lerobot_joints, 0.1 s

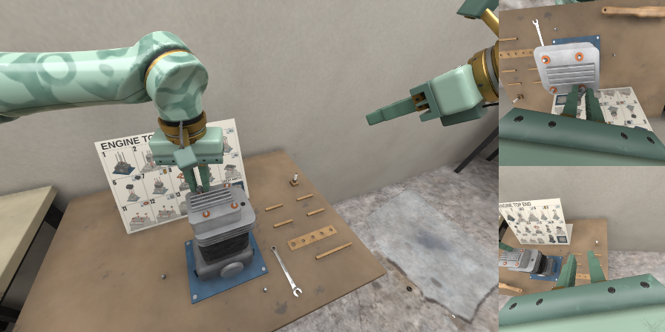R joints 118 72 -76 125 -109 81 0, 493 -235 414, 60 40 -69, 57 -82 2, 22. L joints 118 31 -93 110 -109 110 -134, 439 101 288, -1 0 -100, -4 100 0, 15. Torso joints 264. Base. Head 0 41. Camera 181 0 567, 75 0 -66, 0 -100 0
{"right_j1.pos": 117.5, "right_j2.pos": 71.5, "right_j3.pos": -76.1, "right_j4.pos": 124.7, "right_j5.pos": -109.3, "right_j6.pos": 81.2, "right_j7.pos": -0.2, "right_grip.pos": 20, "left_j1.pos": 118.2, "left_j2.pos": 31.1, "left_j3.pos": -93.2, "left_j4.pos": 110.2, "left_j5.pos": -109.3, "left_j6.pos": 110.2, "left_j7.pos": -134.4, "left_grip.pos": 13, "t1.pos": 264.4, "forward.pos": 0.0, "left.pos": 0.0, "turn_left.pos": 0.0, "pan.pos": 0.1, "tilt.pos": 41.4}

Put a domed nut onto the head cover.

{"right_j1.pos": 117.5, "right_j2.pos": 71.6, "right_j3.pos": -76.0, "right_j4.pos": 124.7, "right_j5.pos": -109.3, "right_j6.pos": 81.2, "right_j7.pos": -0.2, "right_grip.pos": 20, "left_j1.pos": 118.3, "left_j2.pos": 31.0, "left_j3.pos": -93.2, "left_j4.pos": 110.3, "left_j5.pos": -109.7, "left_j6.pos": 110.0, "left_j7.pos": -134.0, "left_grip.pos": 23, "t1.pos": 264.3, "forward.pos": -0.2, "left.pos": 0.0, "turn_left.pos": 0.0, "pan.pos": 0.1, "tilt.pos": 41.4}
